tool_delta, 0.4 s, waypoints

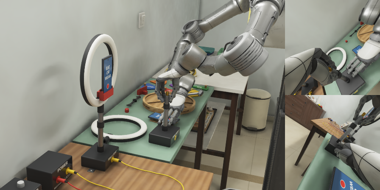R 178 698 1564, -9 99 -15, -47 -17 -86, 39, tips 30 105 101, 29 155 104, 5 166 110, -19 156 105. L 124 519 1439, 0 100 -1, 86 -1 -51, 11, tips 16 -36 134, 25 -63 135, 7 -63 135, -11 -58 132. Base. Camera 1490, 1 33 94, 100 -4 0

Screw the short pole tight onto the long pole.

R499495506506501501485t500500500i500500500m498482516r500500500 L500500501501501587489t501481494i498513495m500506497r500500500 B500500500
